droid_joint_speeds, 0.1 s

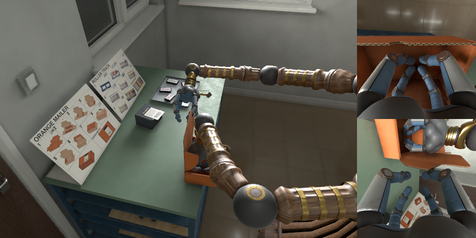R joints 40 68 -70 58 125 -82 -37, 828 -168 973, -5 90 -42, 69 33 64, 46, tips 0 -33 179, 33 0 179, 0 33 179, -33 0 179. L joints 21 86 -100 89 87 -81 26, 697 7 837, -3 1 -100, -74 67 3, 23, tips 0 23 176, 18 0 175, 0 -19 175, -18 0 175. Torso joints 259. Base. Camera 617 713 1783, 19 -72 -67, -97 -25 -2

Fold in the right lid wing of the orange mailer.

[0.00, 0.00, 0.00, 0.00, 0.00, 0.00, 0.00, 0.76, 0.000, 0.000, 0.000, 0.000, 0.000, 0.000, 0.000, 0.000, 0.000, 0.000, 0.000, 0.000, 0.00, 0.00, 0.00, 0.00, 0.00, 0.00, 0.00, 0.87, 0.000, 0.036, 0.014, 0.049, 0.000, 0.019, 0.000, -0.044, 0.021, -0.048, 0.000, 0.021, 0.000, 0.000, 0.000, 0.00]
